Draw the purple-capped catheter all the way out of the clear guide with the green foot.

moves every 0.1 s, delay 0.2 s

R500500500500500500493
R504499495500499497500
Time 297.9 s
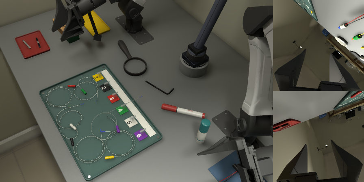C551 R433655440420514441558489419075 L536652314403518484523553418075

R511497488500499493494
R521496478500498486500
R531499469500497478493
R539507464501498472500
R545513461502498468494
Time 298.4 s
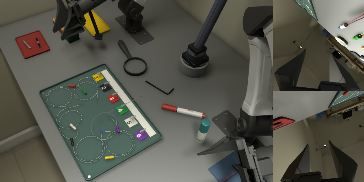C551 R436651434424514437561486422055 L536652314403518484523553418075

R547518461502498467500
R547518461502499467493
R547518459501498468500
R548516456500497468493
R548515454499496469500
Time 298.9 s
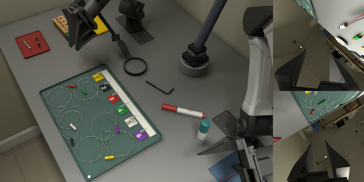C551 R454651413442538428562464430042 L536652314403518484523553418075

R548514451497495470494
R548514449496494470500
R547515448496493471493
R543515449495493473500
R537514453495493476500
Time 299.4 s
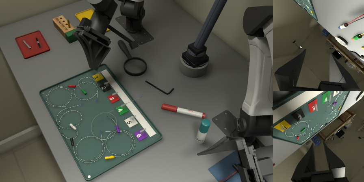C551 R470657397462553424554446435022 L536652314403518484523553418075

R528513460495494480500
R520512468496495484500
R513509477
R508507484497497493500
R504505489498498496500
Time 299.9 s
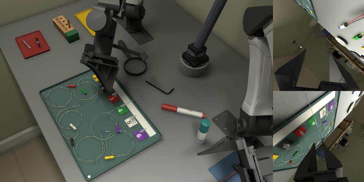C551 R481665383482560422543434439022 L536652314403518484523553418075

R501503493499499498500
hold
R500499497499500499500
hold
hold
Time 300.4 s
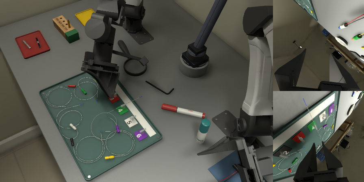C551 R482668381485561422541433439022 L536652314403518484523553418075

R501500490498500500500
R502503483497500501500
R504507478496500502500
R505510476496500502500
R504511478497500501500
R502510481
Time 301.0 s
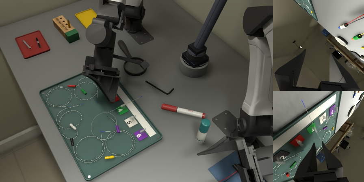C551 R483671378486562423542433439022 L536652314403518484523553418075

R502507485498501501500
R501505489498501500500
R501503492499500500500
R500502494
hold
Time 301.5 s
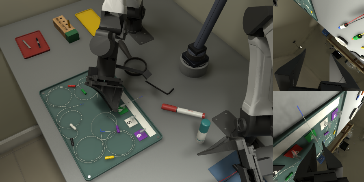C551 R485676373487562423544433439022 L536652314403518484523553418075

R500499497
hold
R500498497499501500497
hold
R499498497499501500497
R499498498499501500497
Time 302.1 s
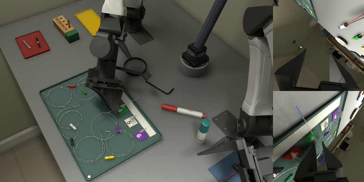C551 R485677372487562423544433439020 L536652314403518484523553418075

R499499498499501500497
R499499498499501500497
R499499498499501500497
R499499498499501500497
R499499498499501500497
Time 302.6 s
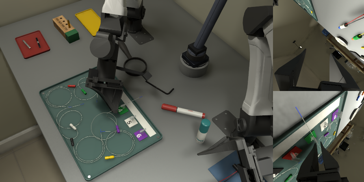C551 R485677372487562423544433439013 L536652314403518484523553418075

hold
R499499498499501500497
hold
hold
hold
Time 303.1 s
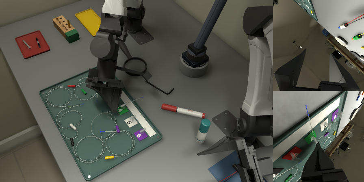C551 R485677372487562423544434439000 L536652314403518484523553418075

R493495493498500503500
R487491489496500505500
R481488483494499509500
R478488481493498511500
R475490481495497509500
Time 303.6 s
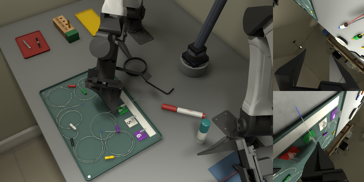C551 R484676371486561422544433440000 L536652314403518484523553418075

R472492480497497506500
R470494479
R471498478500498500500
R476505482502498497500
R480510485504499494500
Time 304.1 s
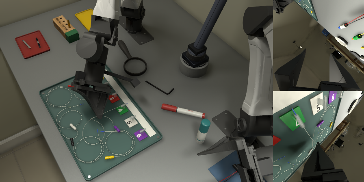C551 R472672362481555418550434444000 L536652314403518484523553418075

R485513490505500494500
R489512493
R494510497
hold
hold
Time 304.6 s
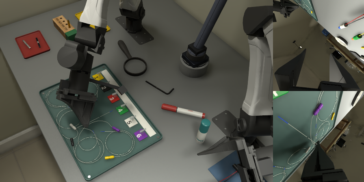C551 R464674357483557420547433442000 L536652314403518484523553418075

hold
hold
R502502501501500499520
hold
hold
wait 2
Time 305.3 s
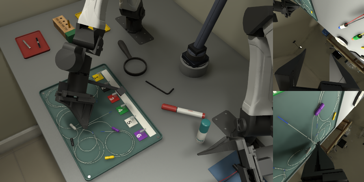C551 R464675357484558420547433442006 L536652314403518484523553418075

hold
R501502505
R501501514503498498500
R502498525504497497500
R502488535505497497500
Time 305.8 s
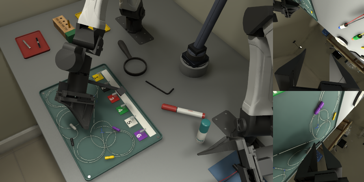C551 R464675357483558420546433442020 L536652314403518484523553418075

R503479541506497497540
R505467543506498497540
R506458539504499498540
R506455530501499499529
R505460521500500500500
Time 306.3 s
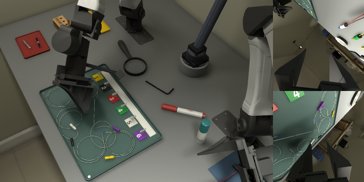C551 R463664369484560421546434441064 L536652314403518484523553418075

R504475514500500500500
hold
R502498506
hold
hold
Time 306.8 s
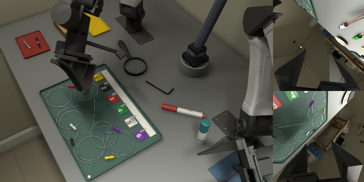C551 R463653374483557420546433442075 L536652314403518484523553418075

hold
hold
hold
hold
hold
